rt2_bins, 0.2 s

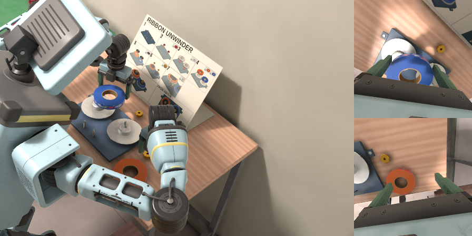R 387 -321 963, 0 0 -100, -1 -100 0, 110. L 501 28 966, -1 0 -100, 37 -93 -1, 105. Base. Camera -331 -908 2054, 58 43 -69, 70 -70 15

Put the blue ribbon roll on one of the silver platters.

0 128 128 128 128 128 128 1 124 92 128 128 128 128 34 128 128 128
